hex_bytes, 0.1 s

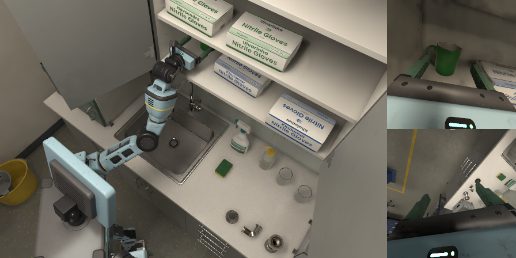R -127 1022 84, 18 98 3, -14 0 99, 110. L 27 901 936, 64 4 76, 76 1 -64, 97. Camera 2547, 0 86 51, 100 -1 0

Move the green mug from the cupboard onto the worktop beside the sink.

8008008008008008000008047F684680080F8001E4
